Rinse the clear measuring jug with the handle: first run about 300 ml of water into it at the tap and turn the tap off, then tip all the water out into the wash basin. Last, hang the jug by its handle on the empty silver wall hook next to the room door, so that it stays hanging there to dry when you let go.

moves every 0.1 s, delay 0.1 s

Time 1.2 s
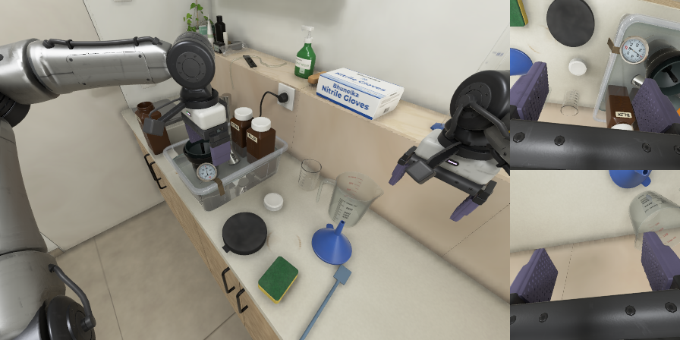C543 R577577315500600500437500578094e569551236 L474574346500600500438500578094e394533328 E551543

hold
R500498500 L500498500
R500493500e500493500 L500493500e500493500
R500486500e500486500 L500486500e500486500
R500480501e500480500 L500480500e500480500
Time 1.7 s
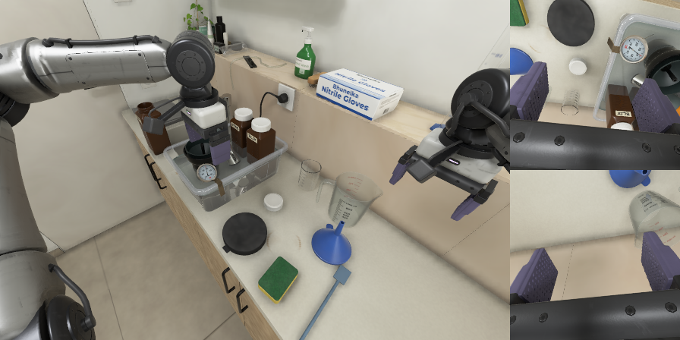C543 R577577315500600500437500578094e569550237 L474573346500600500438500578094e394532328 E551543

R500476500e499477501 L500476500e500477499
R500474500e498476501 L500474500e500476499
R500474500e498476501 L500474500e500477499
R500478500e500478500 L500478500e500478500
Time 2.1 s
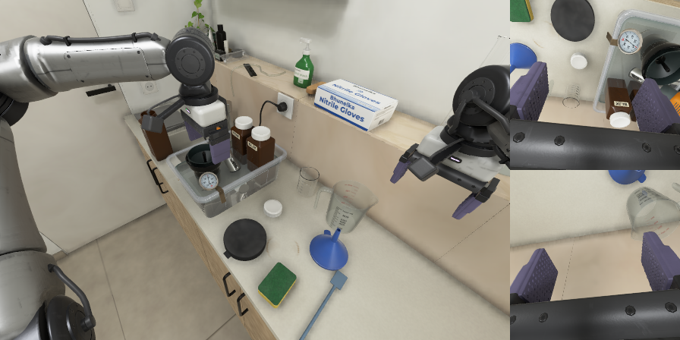C543 R577575315500600500437500578094e568550237 L474572346500600500438500578094e394532327 E551543

R500478500e500478500 L500478500e500478500
R500479500e500478500 L500479500e500478500
R500478500e500478500 L500478500e500478500
R500479500e501479500 L500479500e500479500
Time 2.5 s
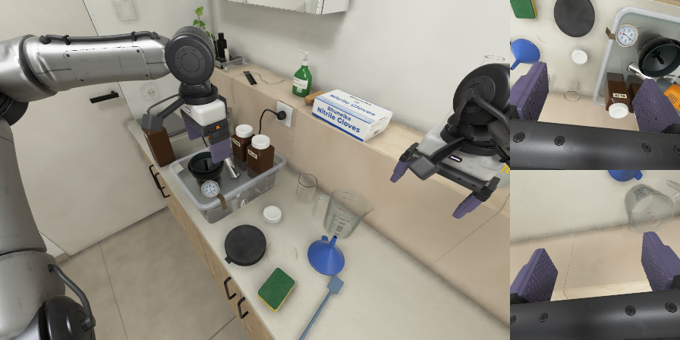C543 R577576315500600500437500578094e568550237 L474572346500600500438500578094e394532327 E551543

R500478500e500478500 L500478500e500478500
R500478500e500478500 L500479500e500478500
R500478500e500478500 L500479500e500478500
R500479500e501479500 L500479500e500479500
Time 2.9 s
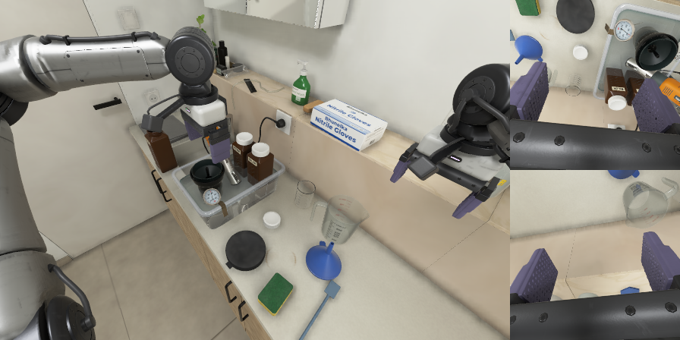C543 R577576315500600500437500578094e568550237 L474572346500600500438500578094e394532327 E551543

R500481500e502480499 L500481500e500480501
R500487500e503483499 L500486500e500483502
R500494500 L500493500
R500499500
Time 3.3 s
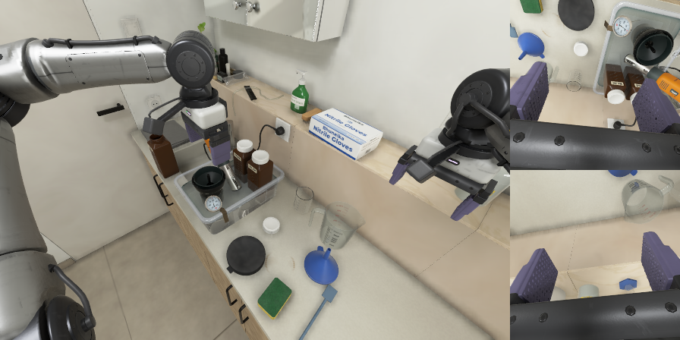C543 R577578315500600500437500578094e569551236 L474574346500600500438500578094e394533328 E551543

hold
L500499500
hold
hold
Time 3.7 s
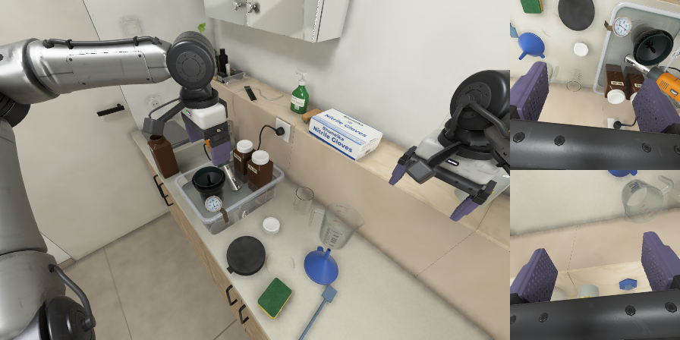C543 R577577315500600500437500578094e569551237 L474574346500600500438500578094e394533328 E551543

hold
L499501502499500499500
L497503505499499498500e496504500
L495505508498499497500e493507500
L494507510498499496500e491510500
L493510512497498495500e489515501
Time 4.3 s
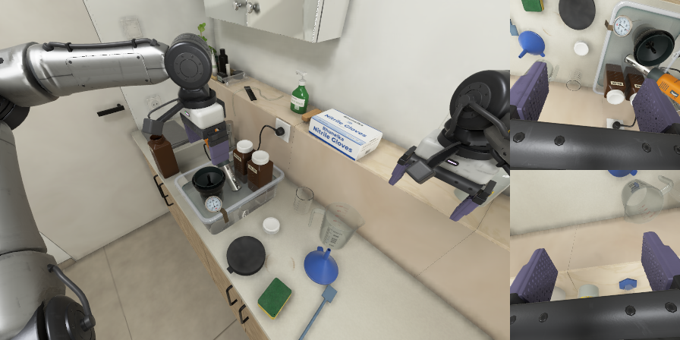C543 R577577315500600500437500578094e569551236 L472576348504600498437504578094e392536328 E551543

L492513515496498493500e488519501
L492517517496498492500e487523502
L492521517496498492500e487525502
L493524518495499492500e488528503
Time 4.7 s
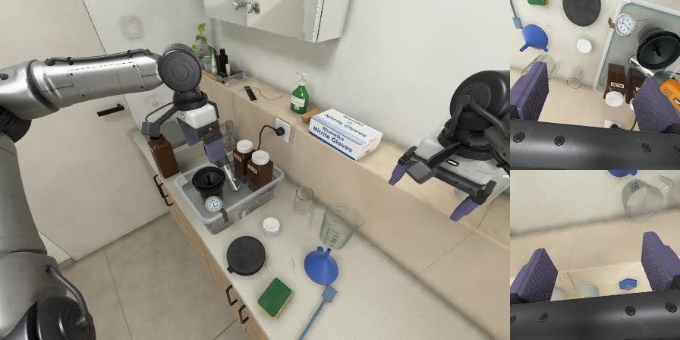C543 R577577315500600500437500578094e569551236 L469582355514599493436515575094e386545329 E551543

L496528518495500491500e491533505
L499532517495500490500e492536505
L503535516495501489500e496537506
L508539515494502489500e501538508
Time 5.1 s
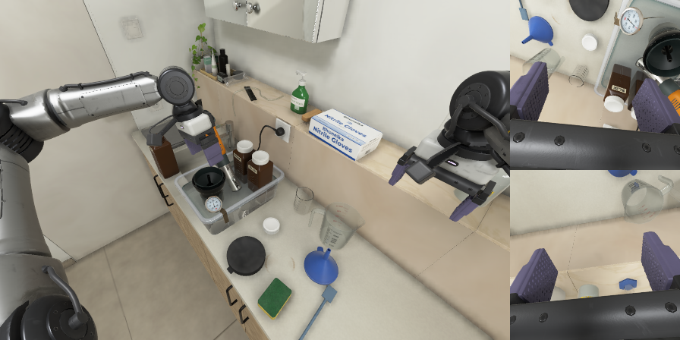C543 R577577315500600500437500578094e569551236 L468594362527595485438529573094e383560331 E551543

L514542512495504490500e505540510
L520544509496505490500e511540512
L526544505496506490500e516540512
L532544503497507491500e521538513
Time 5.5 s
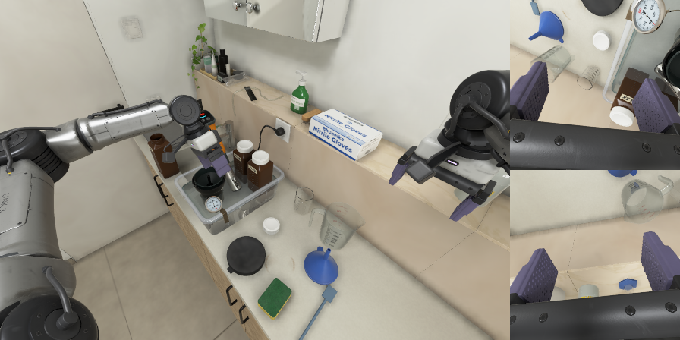C543 R577577315500600500437500578094e569550236 L475611367540588476449543574094e388576335 E551543

L539543499499509492500e527533514
L545540496500511493500e533529515
L547538492501512494500e537524515
L550535490503513494500e540521514
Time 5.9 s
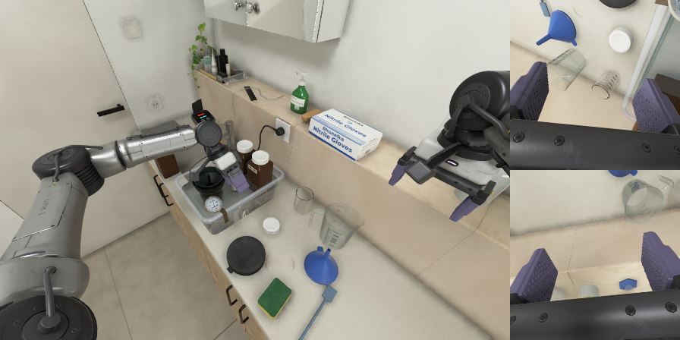C543 R577577315500600500437500578094e569551237 L491629366546583468465550579094e401589342 E551543

L551531488505514495500e541514513
L551527487506514496500e545508513
L549521487507514497500e544504511
L547518487509515498500e546499510
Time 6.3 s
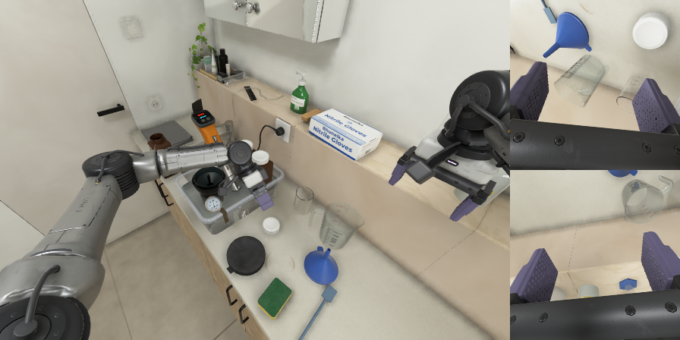C543 R577577315500600500437500578094e569551237 L512641361544582464485546588094e419594347 E551543

L544515488510515498500e544494508
L541510490511514499500e541489506
L536507493512513499500e540487505
L532504496512513500500e537485503
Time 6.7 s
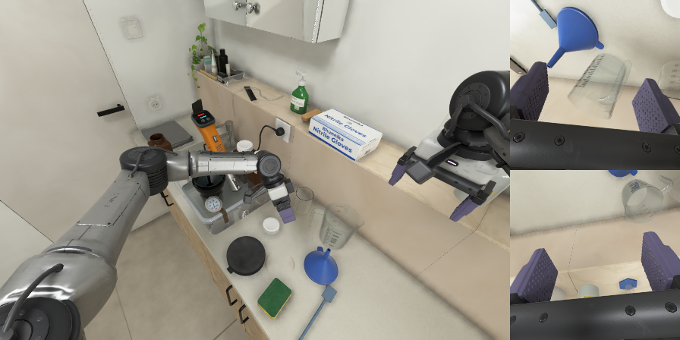C543 R577578315500600500437500578094e569551236 L530647356539586468505533594094e437590350 E551543

L528502498512512500500e535482502
L525500500512511500500e532482501
L522498502512510500500e526483499
L518497504511509501500e522485498
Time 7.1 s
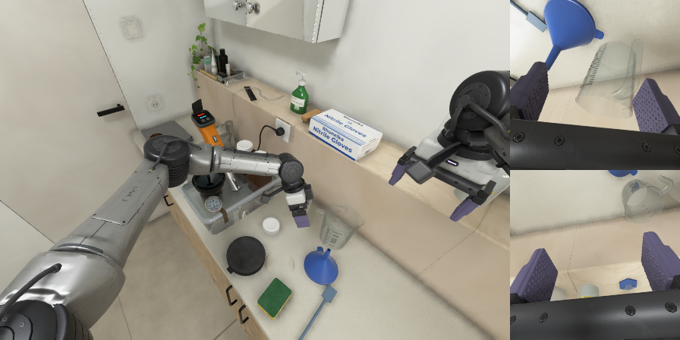C543 R577577315500600500437500578094e569550237 L542647356534591477522516596094e450583350 E551543

L515496504510508501500e520484498
L511497504508506501500e515486498
L509495503506505500500e511487498
L507497504505504500500
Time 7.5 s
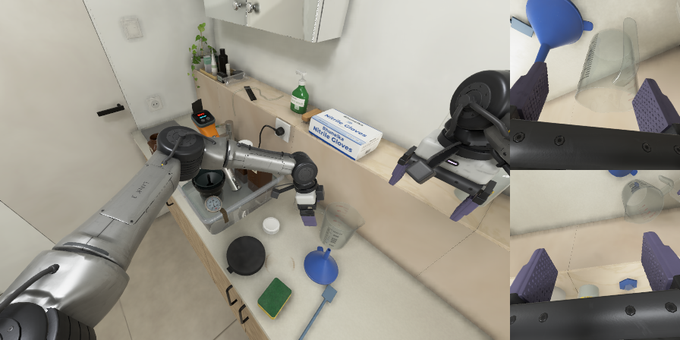C543 R577578315500600500437500578094e569550236 L548646357531594486532504595094e457578349 E551543

L504498502
hold
L500500500501500500500
hold
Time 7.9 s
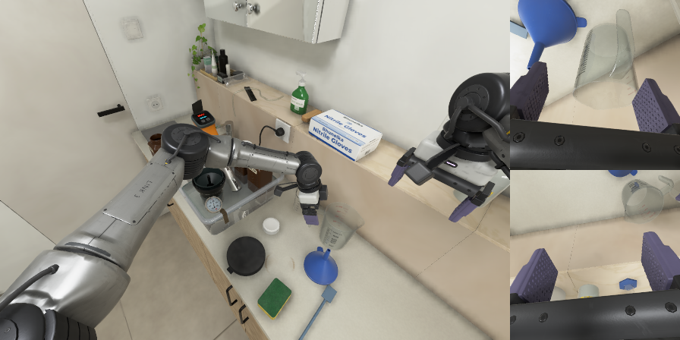C543 R577578315500600500437500578094e569551236 L549646358531594488535500594094e459577349 E551543

hold
R500500492 L501501501499500499460
R500502482499500501500 L501503503498500497460
R502504468 L503507505497500493460
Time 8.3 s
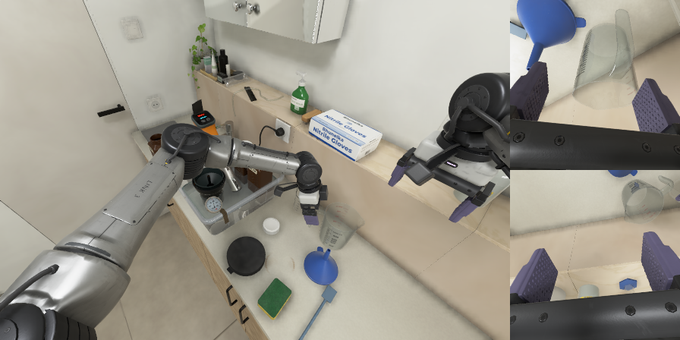C543 R577578313500600500437500578094e573551233 L550646358532594488535500594094e458578349 E551543

R502505457499500502500e539501459 L504509508496500490500
R502505448498500503500e539497451 L504512510496501488500
R502506444497500503500e536500448 L505512510495501487464
R501506443497500503500e532503449 L505512510495500487500
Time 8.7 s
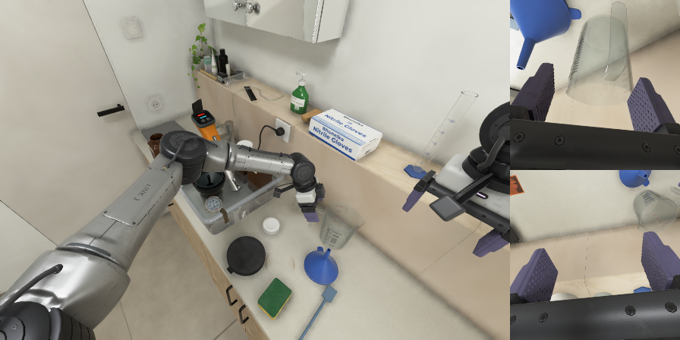C543 R578580295497600498437500578094e589551214 L551650362545588483536500593073e455585349 E551543

R501507443498500503500e528505450 L505513510495500487500
R501506443498500504500 L504512507495500487500
R502506443497500504500 L504511505495500487500
R502506443497500503500 L503510503496500488500
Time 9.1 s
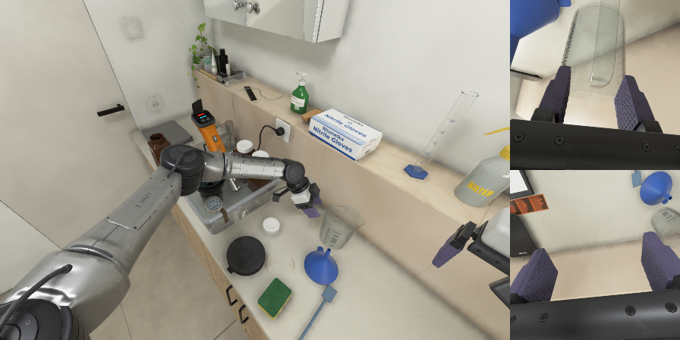C543 R578582275494600496437500578094e597552198 L553654365558578477536501593050e453592348 E551543

R502506443497500503500 L503510501496500489500
R502506444497500503500 L503509498496500490500
R502506444497500503500 L504508498496500491500
R502506446498500503500e504505450 L503506499498500493500
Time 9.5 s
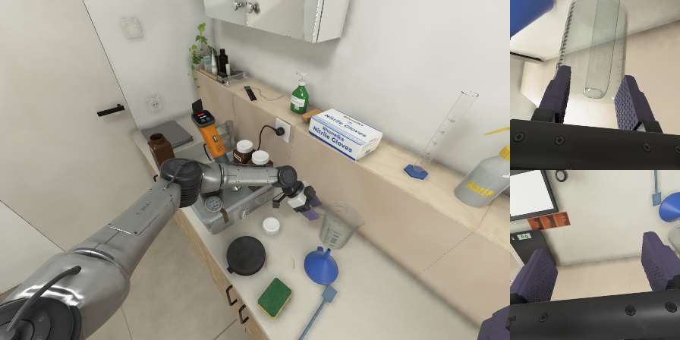C543 R579585249490599492437500578094e604557172 L554658365571565472536501593050e451603346 E551543

R501506450498500503500 L501504500499500496500
R501504462 L500501500499500498500
R501503475
R501501488499500501500
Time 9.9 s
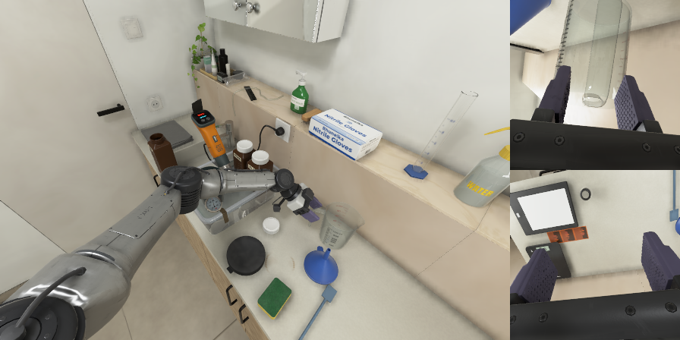C543 R579587230487599490437500578094e605559157 L555660365574560471536501593050e451605345 E551543

hold
hold
hold
L502502499500500498488
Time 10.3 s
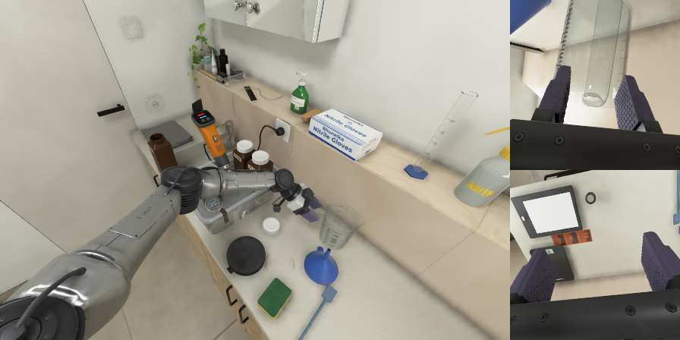C543 R579587228486598489437500578094e604559156 L555660365574560471536501593050e451605345 E551543

L504504498500500497500
L505505497499500496500
L505504498499500497500
L503503500499500498500
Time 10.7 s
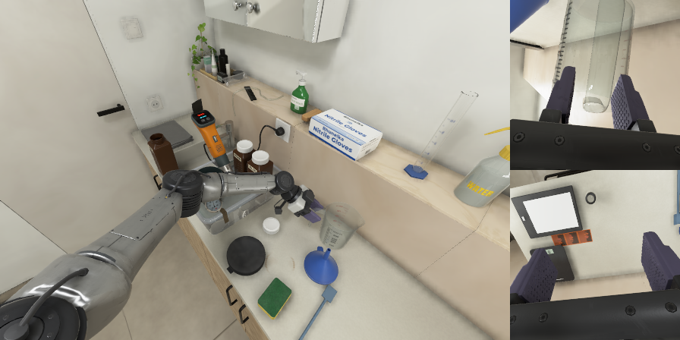C543 R579587228486598489437500578094e604559156 L557661364577557470536500593038e452608344 E551543

L501501500
Le500497501
L500499500500499500462
hold
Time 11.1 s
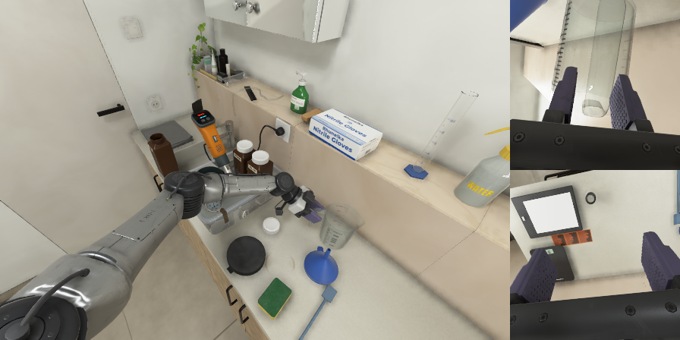C543 R579587228486598489437500578094e604559156 L557661364577556470536500593030e452608344 E551543

L499500500500500500500
hold
L500499500
L500493500
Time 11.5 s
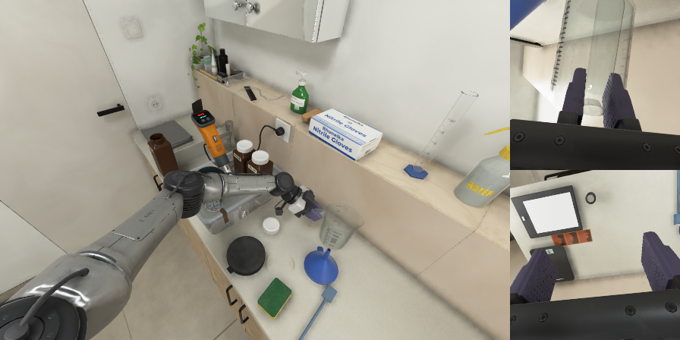C543 R579587228486598489437500578094e604559156 L557661364578556470536500593022e452608344 E551543

L500484500
L500469500
R500500500 L500456499
L499448496e486469510
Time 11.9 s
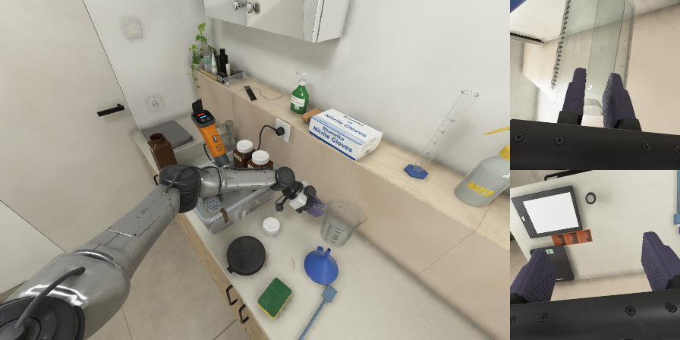C543 R579587228486598489437500578094e604559156 L557650364577556471536500593022e449602346 E551543

L498445494e487466510
L497444493
L496444491
L496444491
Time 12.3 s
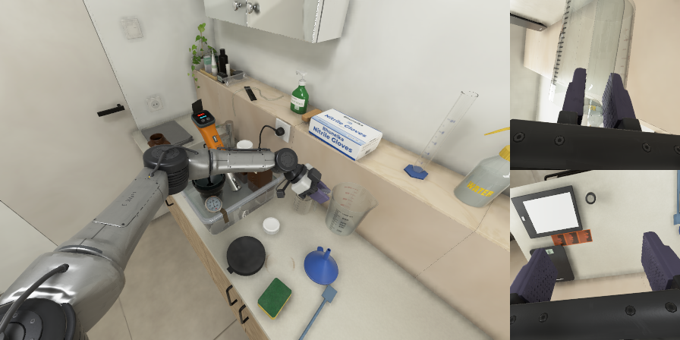C543 R579587228486598489437500578094e604559156 L556627361577556471536500593022e443589350 E551543

L497445491e489473503
L498445491e491473502
L499446489e495473502
L503453485500501500500
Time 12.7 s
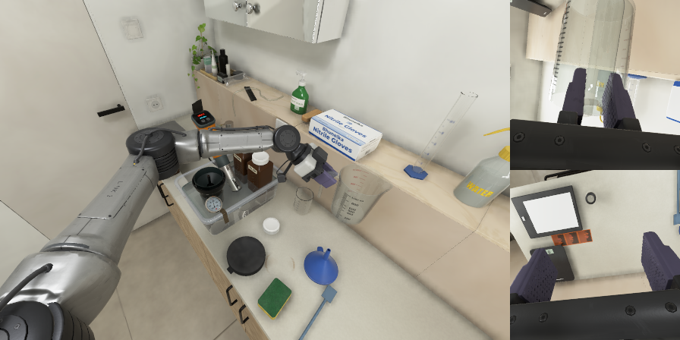C543 R579588228486598489437500578094e604559156 L554605357577556471536500593022e439577351 E551543

L510461478501502501500
L520472468502504503500
L528482461502505504500e530483498
L532488456502505504500e536483496
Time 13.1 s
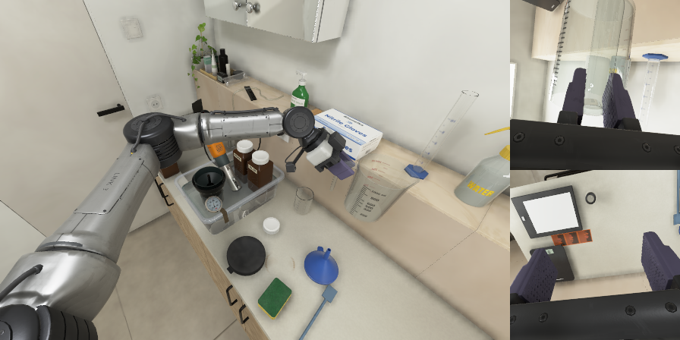C543 R579588228486598489437500578094e605559156 L561593345573560468540499592022e446570350 E551543

L533490455503505504500e537482494
L533490455503505504500e540483491
L533488455502505504500e541483489
L533490455502505504500e543484486
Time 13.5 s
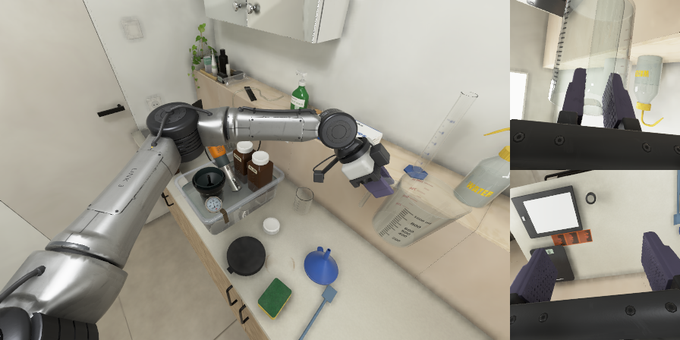C543 R579587228486598489437500578094e604559156 L575588326566566466547499588022e463562347 E551543

L533489455503505504500e544484483
L533490456503505505500e545483479
L533490455503505505500
L533489456502505504500
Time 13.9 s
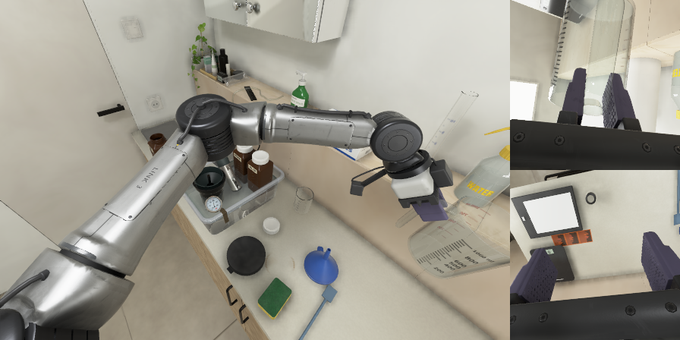C543 R579587228486598489437500578094e604559156 L589584307559573464553499585022e481555338 E551543

L533490455502505504500
L531490458502505504500e541488468
L528491461503504503500
L521492471502503502500
